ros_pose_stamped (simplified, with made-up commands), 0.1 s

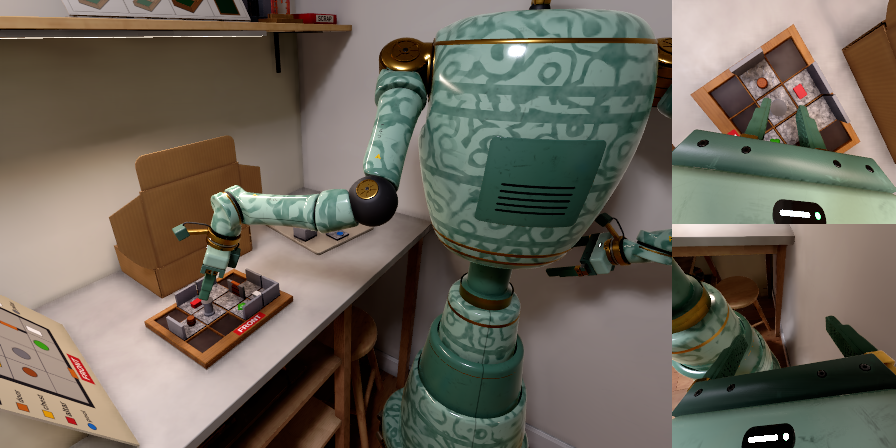R 112 -198 878, 55 65 -53, 83 -48 27, 110. L -204 643 906, -13 37 -92, 95 32 0, 36. Base. Camera -834 234 1411, 88 16 -45, 17 -98 -1
right_pose: {position: {x: 0.1115, y: -0.1980, z: 0.8780}, orientation: {x: -0.724, y: -0.490, z: -0.467, w: 0.133}}
right_gripper: {position: 0.1100}
left_pose: {position: {x: -0.2045, y: 0.6434, z: 0.9060}, orientation: {x: -0.569, y: -0.797, z: -0.117, w: 0.165}}
left_gripper: {position: 0.0362}
base: {forward: 0.0000, left: 0.0000, turn_left: 0.000}

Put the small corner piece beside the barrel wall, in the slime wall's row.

right_pose: {position: {x: 0.1119, y: -0.1980, z: 0.8780}, orientation: {x: -0.724, y: -0.490, z: -0.467, w: 0.133}}
left_pose: {position: {x: -0.1718, y: 0.6384, z: 0.9158}, orientation: {x: -0.608, y: -0.770, z: -0.116, w: 0.155}}
base: {forward: -0.0001, left: 0.0000, turn_left: 0.000}
